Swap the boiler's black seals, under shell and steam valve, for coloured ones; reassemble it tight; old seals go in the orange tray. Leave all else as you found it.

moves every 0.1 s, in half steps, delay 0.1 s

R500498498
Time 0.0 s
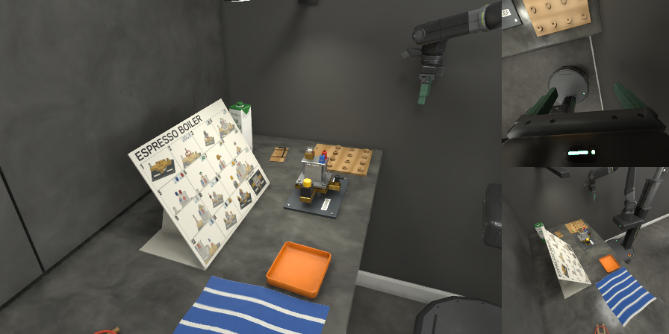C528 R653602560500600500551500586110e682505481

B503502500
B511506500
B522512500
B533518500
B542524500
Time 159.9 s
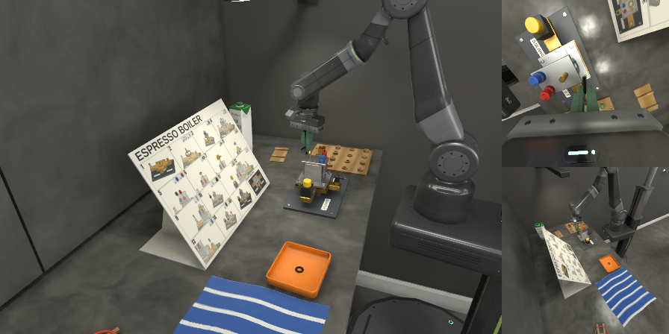C528 R540633525501600500419500559004e590511480

R502500500500380500500
R502500500500380500500
R502500500500378500500
R502500500500378502500
R502500500500388502500
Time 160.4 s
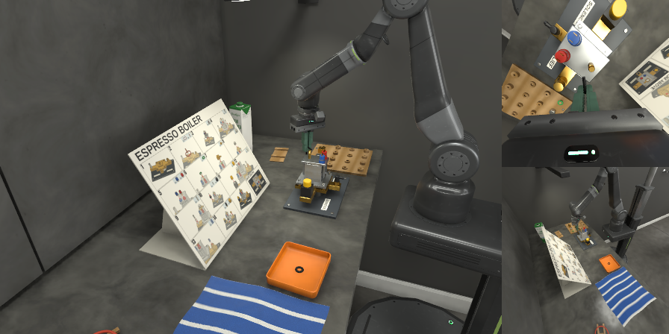C528 R541633525500600500411500454004e590511480

R502494500500430500500
R502486500500482500500
R501486498500544500500
R501494498500594502500
R500500498500616500500
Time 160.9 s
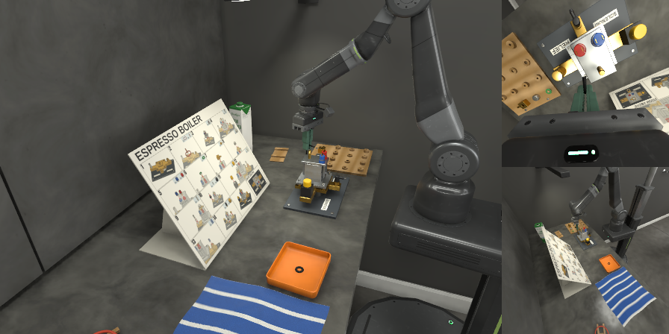C528 R541631525499600500415500447004e592510480

R500500500500620500500
R500498500500620500500
R502498500500620500500
R502498500500620500500
R500500500500620500500
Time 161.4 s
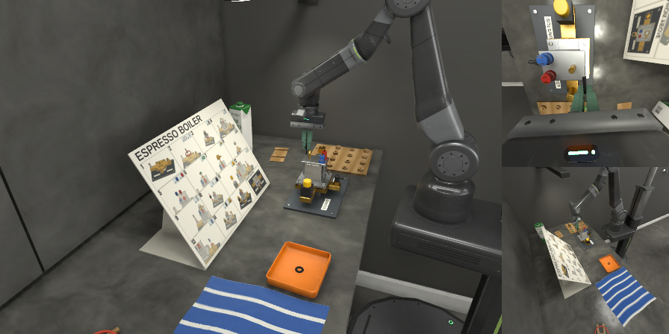C528 R541631525500600500409500543004e592510480

R500500500500620500500
R500498500500620500500
R502498500500620500500
R502498500498620500500
R502498500498620500500
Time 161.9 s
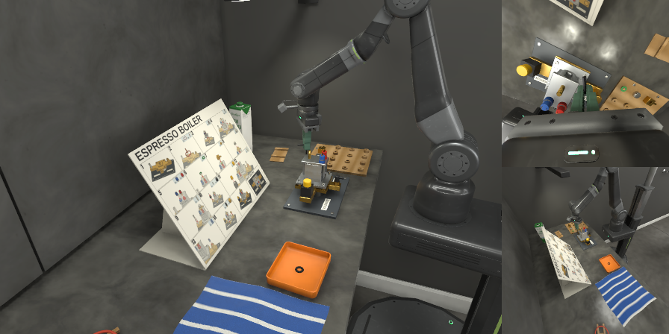C528 R540632526500600500497500600004e591511480

R502498500500622500500
R502500500500622500500
R502500500500620500500
R502498500500620500500
R502498500500620500500
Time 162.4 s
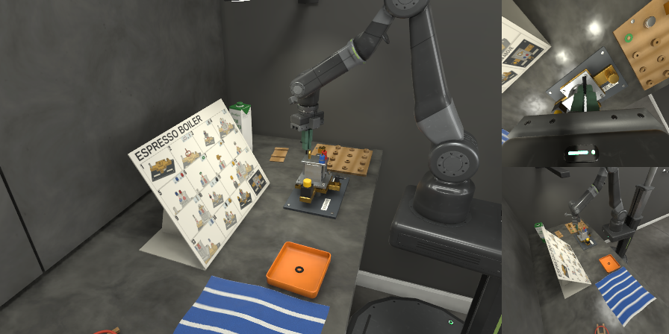C528 R540632526500600499588500547004e591511480

R504498499500620500500
R504500499500620500500
R502498500500620502500
R502498500500620502500
R501500498500622500500
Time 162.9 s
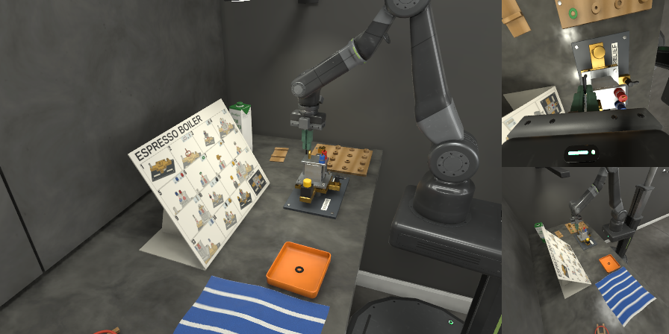C528 R541631526499600500575501433004e592510480

R503502497500614500500
R501504498500572500500
R502504500
R502506500500504500500
R502506500
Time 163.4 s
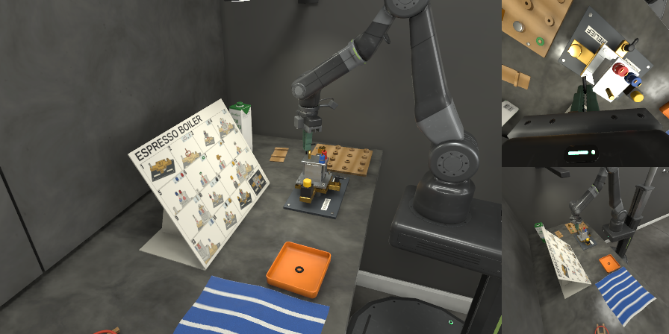C528 R541633526499600500529500404004e591511480

hold
hold
R502500500500450500500
R502500500500402500500
R502500500500382500500
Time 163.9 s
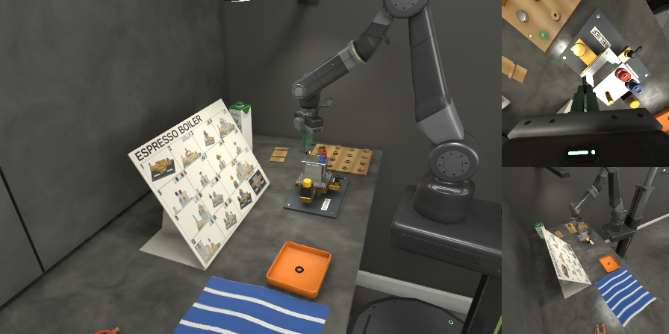C528 R541633526499600500551500414004e591511480

R500500500500380500500
R500500500500380500500
R500500500500380500500
R501500498502378500500
R501500498502378500500
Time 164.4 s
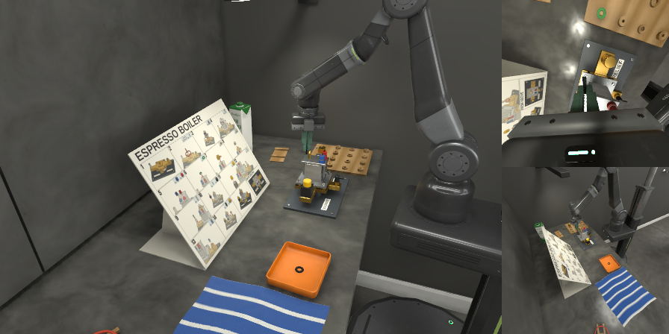C528 R541633526500600499600500507004e590511481

R502500500500380500500
R500500500500380500500
R500500498500380500500
R501500498502380500500
R501500498500380500500
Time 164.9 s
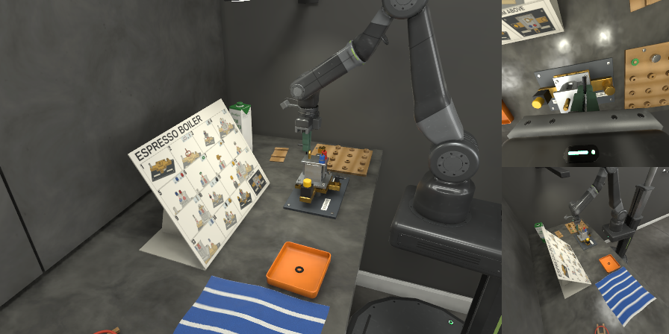C528 R540633526500600499538500592004e590511481

R501500498500380500500
R501500498500380500500
R501500498500378500500
R502500500500378500500
R502500500500380500500
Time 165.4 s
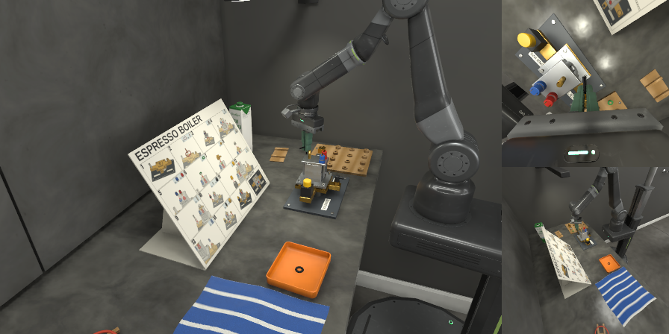C528 R540633525501600500434500575004e590511480

R502500500500380502500
R502500500500380502500
R502500500500380500500
R502500500502380500500
R502500500502378501500
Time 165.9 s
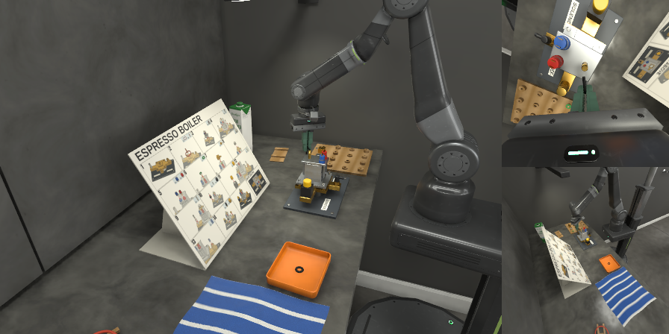C528 R541633525500600500403500475004e591511480

R502500500500386502500
R502494500500428500500
R502488500500482500500
R502486500500546500500
R501492498500594500500
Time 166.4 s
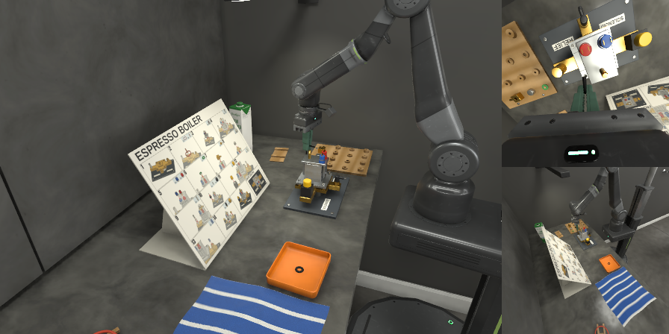C528 R541632526500600501434500425004e592510480

R500498498500616500500
R500500498500620500500
R500500500500620500500
R500500500500620500500
R502498500500620500500
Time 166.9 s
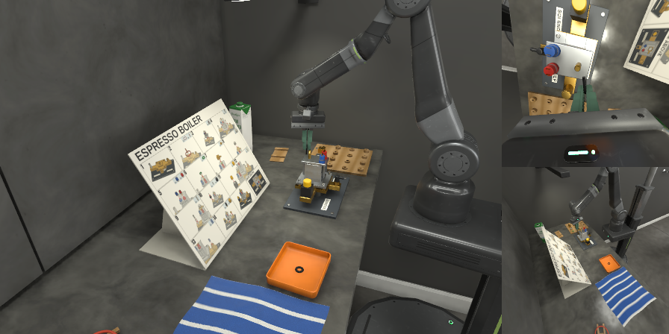C528 R541631525500600500402500521004e592510480

R502498500500620500500
R500498500500620500500
R500500500500620500500
R502498500500620500500
R502498500500620500500
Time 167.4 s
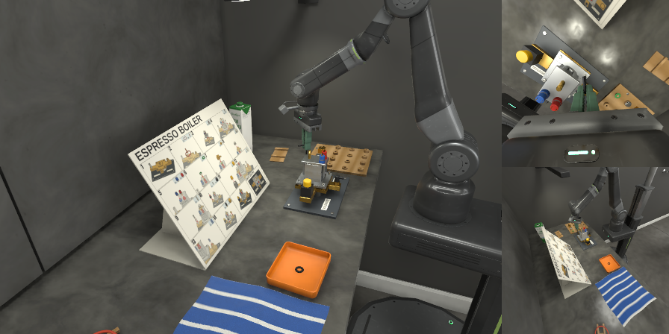C528 R540631526501600500475500597004e591511480

R502498500500622500500
R502500500500622500500
R502498500500620502500
R502498500500620502500
R502498500500620500500
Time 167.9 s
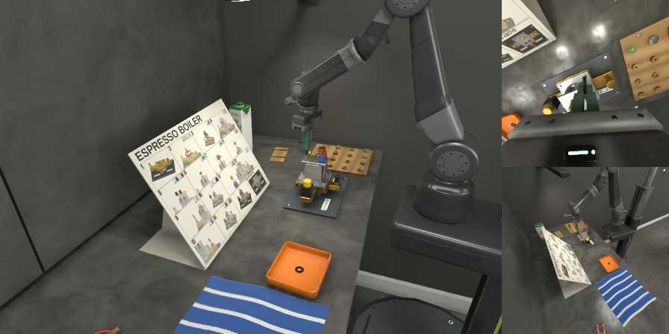C528 R540631526500600500576500565004e591510480

R502500500498620500500
R502500500500620500500
R504498499500622500500
R504498499500620500500
R504498499500620502500
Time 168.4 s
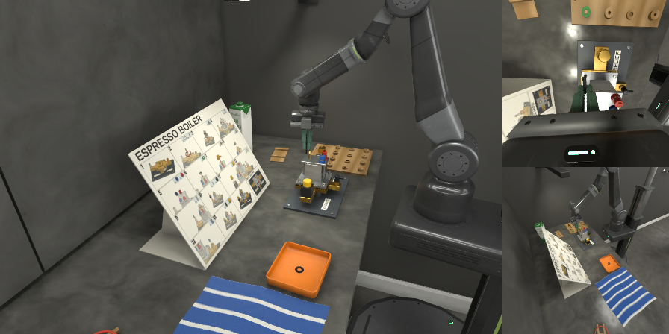C528 R541631526500600499592500461004e592510480

R501500498500620502500
R501502498500612500500
R501504498500572500500
R502506500500528500500
R502506500
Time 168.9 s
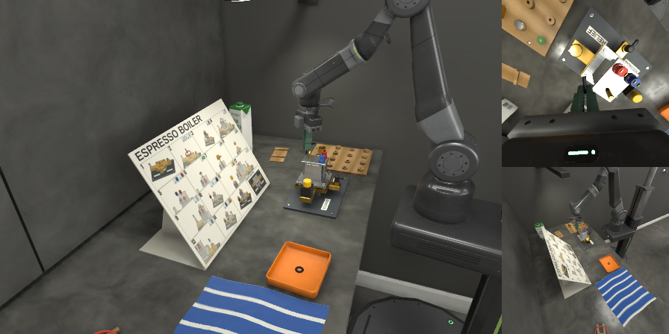C528 R541632526499600500530500404004e592510480

R502506500
hold
hold
R502500500500450500500
R502500500500402500500
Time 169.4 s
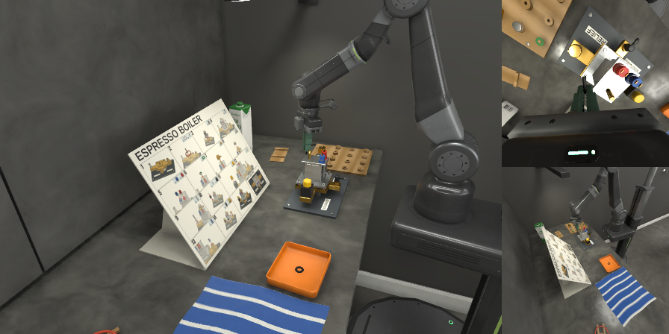C528 R541633526499600500533500405004e591511480

R500500500500382500500
R500500500500380500500
R500500500500380500500
R502500500500380500500
R501500498502378500500
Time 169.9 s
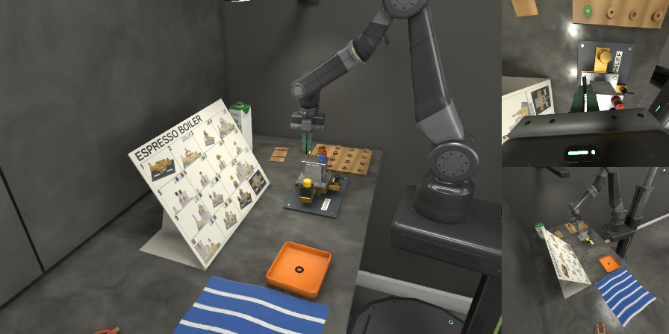C528 R541633526500600499599500484004e591511481

R501500498502378500500
R500500500500380500500
R500500500500380500500
R500500498500380500500
R501500498502380500500
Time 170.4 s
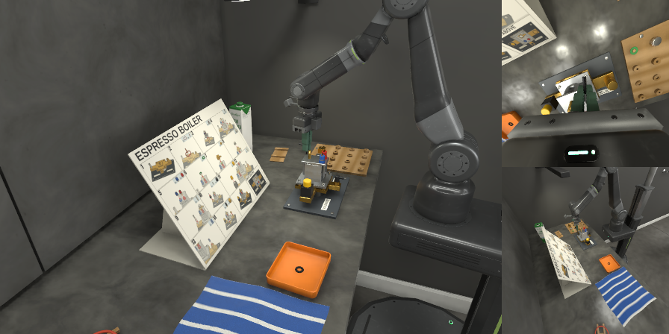C528 R540633526500600499558501582004e590511481

R501500498500380500500
R501500498500380500500
R501500498500380500500
R501500498500378500500
R502500500500378500500
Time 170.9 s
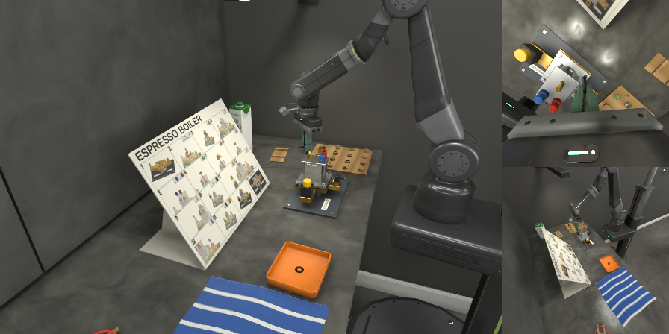C528 R540633525501600500453500588004e590511480

R502500500500380500500
R502500500500380500500
R501500498500380502500
R501500498500380502500
R504500499500380500500
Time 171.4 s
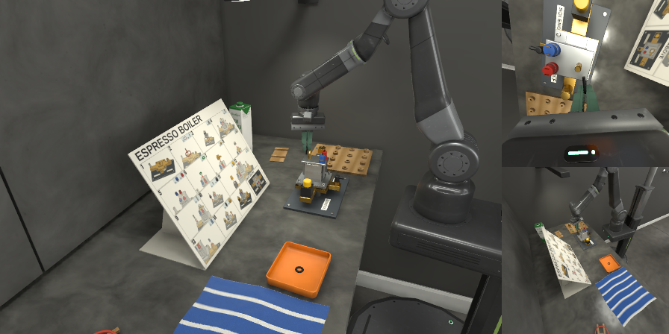C528 R541633525500600501400500497004e591511480

R502500500500380500500
R502500500500388500500
R502496500500428500500
R504488499
R507460503500506502500
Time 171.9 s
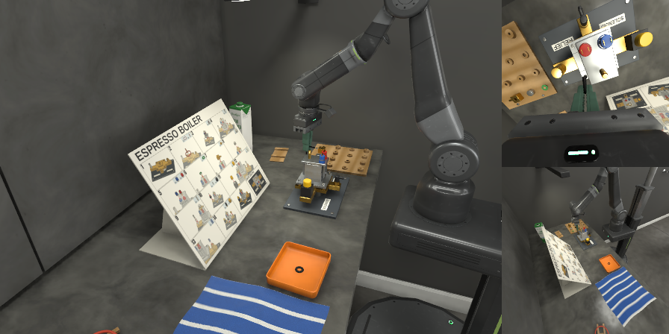C528 R541632525500600500438500421004e592510480

R513434505500526502500
R527440512502556501500
R541464519505586503500
R551484525507604503500
R555492526506612501500
